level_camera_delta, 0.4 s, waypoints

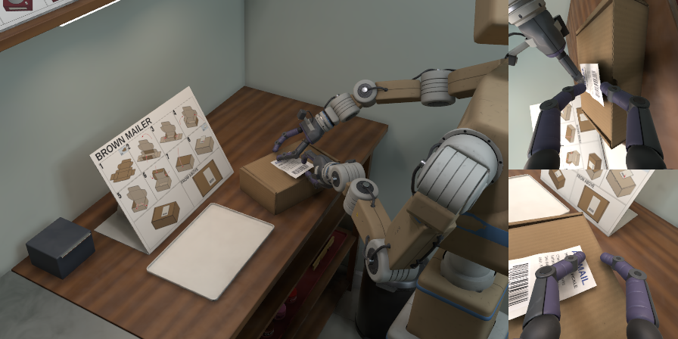R 75 964 1428, -81 56 -17, -26 -9 96, 22, tips 0 -20 146, 0 19 146. L 150 948 1328, -34 47 82, 30 88 -37, 20, tips 0 19 146, 0 -18 146. Base. Camera 1058, 0 58 81, 100 0 0

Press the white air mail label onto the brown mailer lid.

R502509501502501498499t500501500i500500500 L500500500500500500501i500500500 B500500500
